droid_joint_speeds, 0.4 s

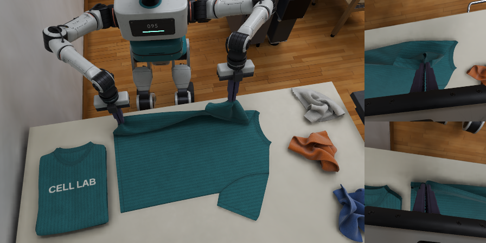R joints 116 27 -108 77 -69 87 -139, 545 -158 888, 6 1 -100, -9 100 0, 3. L joints 136 50 -118 90 -71 89 -140, 518 318 974, 24 2 -97, -10 99 0, 5. Torso joints 197. Base. Camera 1078 97 1871, -46 1 -89, 6 100 -2

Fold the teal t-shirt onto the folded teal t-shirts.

[0.03, 0.05, 0.01, 0.14, 0.00, 0.00, 0.07, 0.99, 0.05, 0.08, 0.01, 0.13, -0.01, 0.03, 0.05, 0.97, 0.000, 0.025, 0.000, 0.000]
